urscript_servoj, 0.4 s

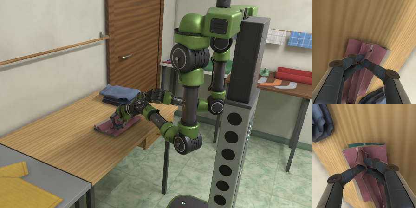R joints -25 -10 112 -47 -45 -125, 537 -102 856, 52 0 -86, -84 20 -51, 0, tips 0 -6 141, 12 7 144, -12 7 144. L joints -25 -11 113 -46 -45 -125, 533 101 855, 52 -1 -86, 84 19 50, 0, tips 0 4 141, 12 -7 145, -12 -7 144. Torso joints 611. Base. Camera -284 1261 1631, 40 -82 -41, -89 -46 5
servoj([-0.4431, -0.1827, 1.9627, -0.8162, -0.7906, -2.1810]) # right
rq_move(255) # right
set_thumb([0.000, -0.006, 0.141]) # right
set_index([0.012, 0.007, 0.144]) # right
set_middle([-0.012, 0.007, 0.144]) # right
servoj([-0.4436, -0.1959, 1.9724, -0.8064, -0.7794, -2.1842]) # left
rq_move(255) # left
set_thumb([0.000, 0.004, 0.141]) # left
set_index([0.012, -0.007, 0.145]) # left
set_middle([-0.012, -0.007, 0.144]) # left
set_torso([0.611])
set_base([0.000, 0.000, 0.0000])

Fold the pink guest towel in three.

servoj([-0.4100, -0.0905, 2.0049, -0.6729, -0.9041, -2.3591]) # right
set_thumb([0.000, 0.011, 0.131]) # right
set_index([0.012, -0.008, 0.137]) # right
set_middle([-0.012, -0.008, 0.137]) # right
servoj([-0.4122, -0.0881, 2.0059, -0.6743, -0.9029, -2.3581]) # left
set_thumb([0.000, -0.013, 0.132]) # left
set_index([0.012, 0.008, 0.137]) # left
set_middle([-0.012, 0.009, 0.137]) # left
set_base([0.000, 0.000, -0.0002])
